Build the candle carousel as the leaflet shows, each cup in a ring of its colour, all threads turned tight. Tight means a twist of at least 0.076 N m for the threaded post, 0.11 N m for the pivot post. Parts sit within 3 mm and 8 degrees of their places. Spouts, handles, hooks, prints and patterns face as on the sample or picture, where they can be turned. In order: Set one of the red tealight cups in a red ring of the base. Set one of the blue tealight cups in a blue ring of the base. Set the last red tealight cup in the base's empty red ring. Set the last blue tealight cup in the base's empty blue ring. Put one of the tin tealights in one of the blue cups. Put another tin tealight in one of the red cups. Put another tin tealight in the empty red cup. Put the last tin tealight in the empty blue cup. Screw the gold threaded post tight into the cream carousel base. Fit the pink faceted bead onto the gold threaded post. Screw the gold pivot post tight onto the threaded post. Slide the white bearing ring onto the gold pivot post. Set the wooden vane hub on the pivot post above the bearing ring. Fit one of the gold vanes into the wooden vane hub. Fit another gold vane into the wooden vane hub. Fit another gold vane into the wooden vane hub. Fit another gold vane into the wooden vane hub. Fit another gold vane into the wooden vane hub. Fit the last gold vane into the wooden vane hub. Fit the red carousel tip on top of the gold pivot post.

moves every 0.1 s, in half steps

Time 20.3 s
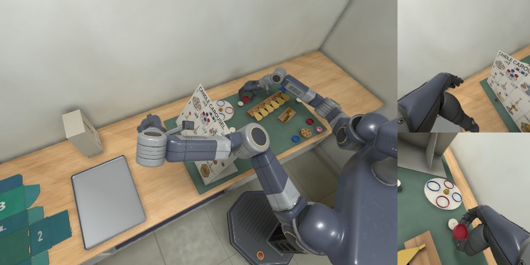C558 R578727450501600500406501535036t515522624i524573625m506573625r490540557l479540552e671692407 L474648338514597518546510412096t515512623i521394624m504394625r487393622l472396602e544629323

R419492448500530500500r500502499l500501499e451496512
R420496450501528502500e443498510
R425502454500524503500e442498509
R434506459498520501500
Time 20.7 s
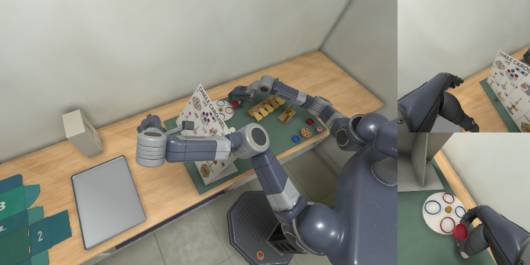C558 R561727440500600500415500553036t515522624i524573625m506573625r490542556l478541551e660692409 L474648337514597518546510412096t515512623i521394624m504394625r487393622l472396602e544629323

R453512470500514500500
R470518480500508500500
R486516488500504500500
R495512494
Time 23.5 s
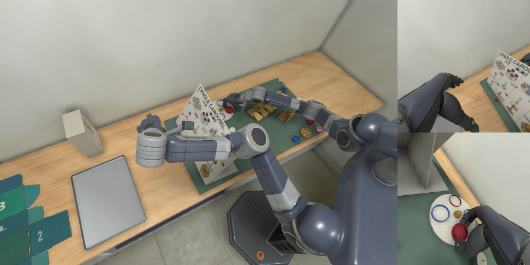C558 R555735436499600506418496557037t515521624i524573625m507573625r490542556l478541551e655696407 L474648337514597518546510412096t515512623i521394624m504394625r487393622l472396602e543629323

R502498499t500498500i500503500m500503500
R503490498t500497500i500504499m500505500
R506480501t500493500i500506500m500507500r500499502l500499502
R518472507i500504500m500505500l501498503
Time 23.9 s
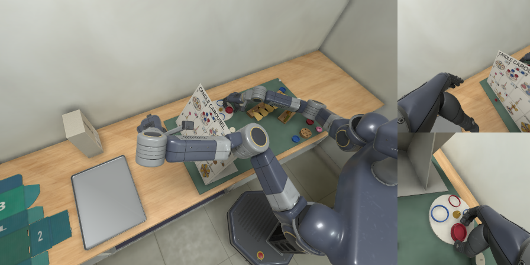C558 R556733436499600505418496557045t515517624i524578625m507578625r490542557l478541551e655696407 L474648338514597518546510412096t515512623i521394624m504394625r487393622l472396602e544629323

R534468515r500499506l500499505e524484509
R558470527i500501500r500499504
R576476535499500498500l500500502
R587480542r500500502l501500502
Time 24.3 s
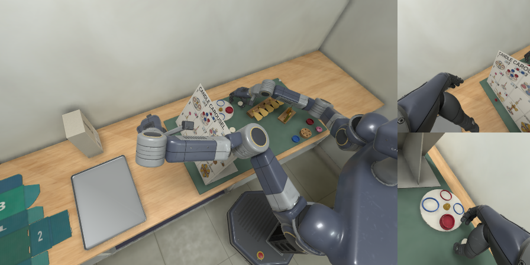C558 R567728442500600505418497558052t515513624i524580625m507581625r490540562l478539556e664694408 L474647337514597518546510412096t515512623i521394624m504394625r487393622l472396602e544629323

R592482546498502501500r500500502e564496489
R595484546r500500502e565494486
R595486546497500500500r500500502l500500502e558494484
R595488546r500500502e551494482
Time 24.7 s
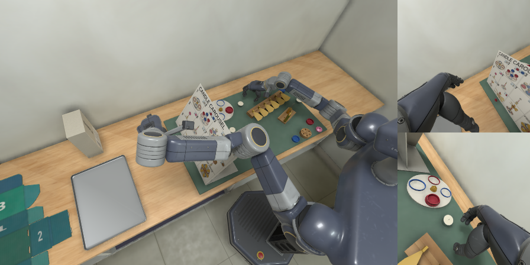C558 R588724453499600504419497558052t515513624i524581625m507581625r490540564l479539558e679693404 L474647337514597518546510412096t515512623i521394624m504394625r487393622l472396602e543629323

R596490548r500500502e547494482
R598492547497500500500e542492483
R596492545e536492485
R595494546e530490487
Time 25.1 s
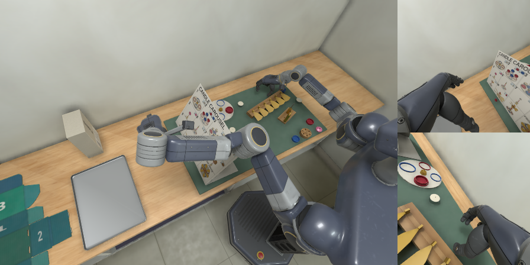C558 R609723463499600502419498558052t515513624i524581625m507581625r490540566l479539559e689692400 L474647338514597518546510412096t515512623i521394624m504394625r487393622l472396602e543629323

R595496546499500498500
R595498546
R594500545497500500500
R591506544
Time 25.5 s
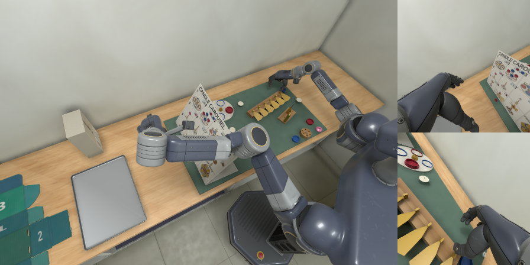C558 R631723474500600501418499558052t515513624i524581625m507581625r490540566l479539559e694690397 L474647338514597518546510412096t515512623i521394624m504394625r487393622l472396602e543629323

R586510541e511486502
R570516533e507488502
R552520523e500496503
R528520511e497500502
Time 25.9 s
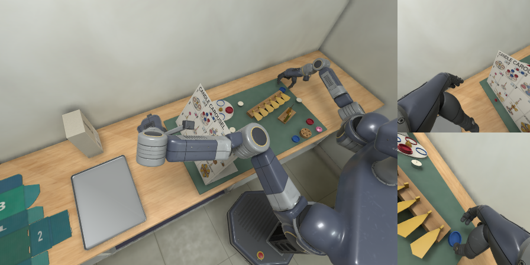C558 R646726482499600500418499558052t515513624i524581625m507581625r490540566l479539559e696688398 L475647338514597518546510412096t515512623i521394624m504394625r487393622l472396602e543629323

R512516503500502500500
hold
hold
hold
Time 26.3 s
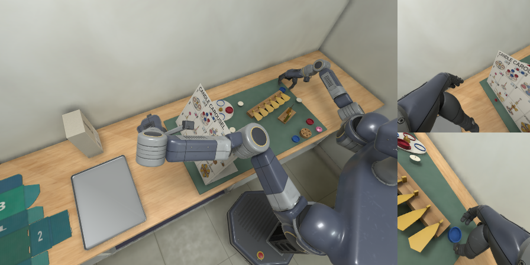C558 R648729483500600500419500559052t515513624i524581625m507581625r490540566l479539559e696689397 L474647338514597518546510412096t515512623i521394624m504394625r487393622l472396602e543629323

R500498497
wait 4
R498496497
hold
hold
R500498497
hold
R500500497
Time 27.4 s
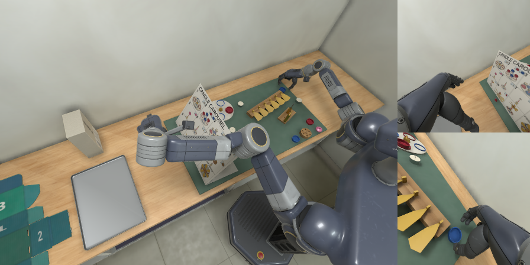C558 R648729483500600500419500559052t515513624i524581625m507581625r490540566l479539559e695689397 L474647338514597518546510412096t515512623i521394624m504394625r487393622l472396602e543629323

R500512497500498500500
R499526498
R499532498
R499530498
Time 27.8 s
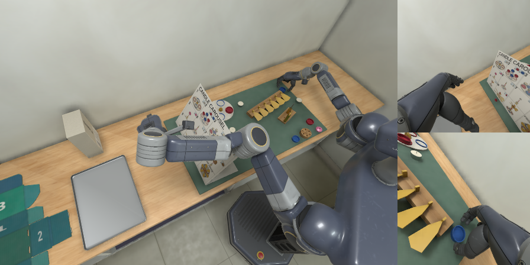C558 R648735483499600500418500558052t515513624i524581625m507581625r490540566l479539559e694691397 L474647338514597518546510412096t515512623i521394624m504394625r487393622l472396602e543629323

R500518500500500497500
R502510499
R502504496500500500500
hold
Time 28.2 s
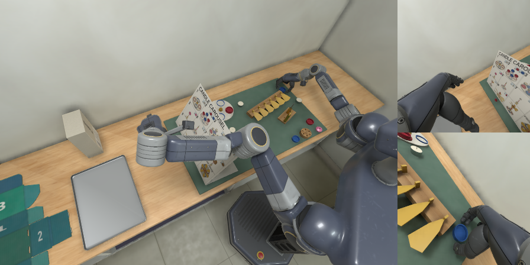C558 R648737483500600500418500558052t515513624i524581625m507581625r490540566l479539559e693692397 L474647338514597518546510412096t515512623i521394624m504394625r487393622l472396602e543629323

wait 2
R499498498t500509500i500491500m500492500
R499500498t500512500i500488500m500489500
R500500497m500489500
Rt500503500i499500500m499500500r500500499
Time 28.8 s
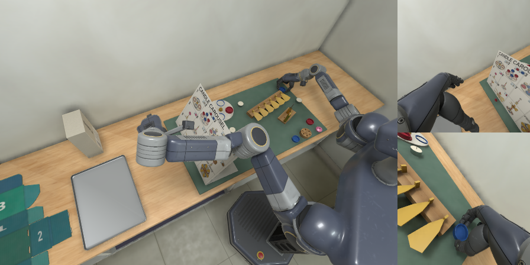C558 R648737483500600500418500558037t515520624i524572625m507573625r490540566l479539559e693692397 L474647338514597518546510412096t515512623i521394624m504394625r487393622l472396602e543629323

Rt500507498i499499499m500500499r500500497l500500498
R500498497t501510498i499497499m500498499l501500497
R500486497m500497499r500500497
R495472496t501509499i500493499m500494499r500500497l501501498
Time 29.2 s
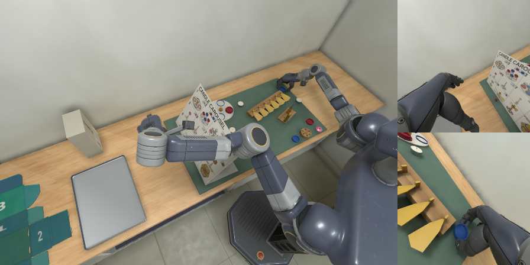C558 R648737483500600500418500558037t515522624i524574625m506574625r490540563l479539557e693692397 L474647338514597518546510412096t515512623i521394624m504394625r487393622l472396602e543629323

R484456492r500500497l501500498
R468444487t501510499i499493499r500500497l500500498
R444442479t501511498r500500497l500500498e500480513
R424450475e492482516
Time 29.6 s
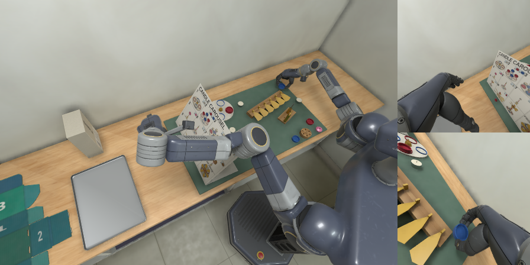C558 R640726481500600500418500558036t515521624i524572625m506573625r491540560l479540554e694688399 L474647338514597518546510412096t515512623i521394624m504394625r487393622l472396602e543629323

R410464470r500501498l500501498e483490518
R405476466e474496519
R402484466e468498521
R399490466r499501499l500501499e462498523
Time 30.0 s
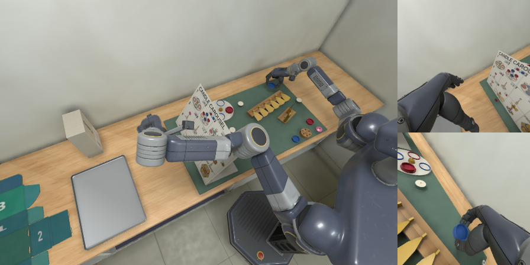C558 R620720474500600500418501558036t515522624i524573625m506573625r491541558l479541552e689687403 L474647338514597518546510412096t515512623i521394624m504394625r487393622l472396602e543629323

R401494464e458496524
R401496464e452496523
R401500464r500501499l500500499e448496524
R399502466e442496523
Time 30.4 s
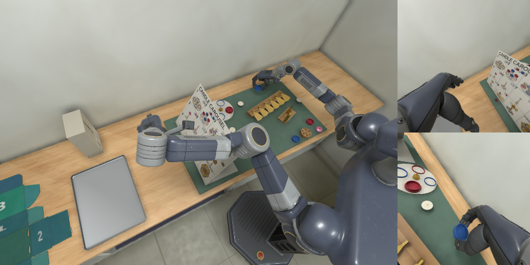C558 R597720467500600500418501558036t515522624i524573625m506573625r490542557l478542552e680686408 L474647338514597518546510412096t515512623i521394624m504394625r487393622l472396602e544629323

R400504467e438496521
R401506464e434496519
R401508464e430494517
R402510466e426492515
